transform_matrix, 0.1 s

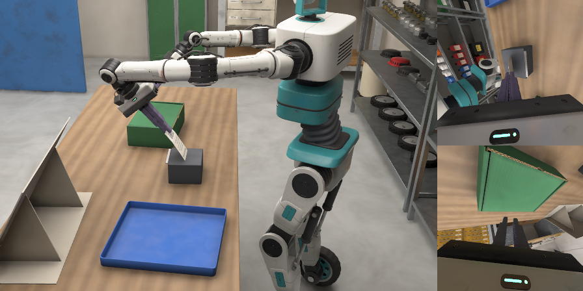R 632 165 162, 33 64 -70, -59 72 37, 16. L 361 465 171, -52 -36 -78, 70 35 -62, 0. Base. Camera -499 1696 868, 43 -78 -45, -87 -48 2
right matrix: -0.734 -0.592 0.332 0.632 -0.290 0.716 0.635 0.165 -0.614 0.370 -0.697 0.162; gripper: 0.016
left matrix: -0.494 0.699 -0.516 0.361 0.866 0.348 -0.358 0.465 -0.071 -0.625 -0.778 0.171; gripper: 0.000
base: 0.000 0.000 0.000

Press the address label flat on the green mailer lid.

right matrix: -0.734 -0.592 0.333 0.632 -0.290 0.716 0.635 0.165 -0.614 0.370 -0.698 0.162
left matrix: -0.403 0.771 -0.493 0.361 0.910 0.283 -0.302 0.457 -0.094 -0.570 -0.816 0.195
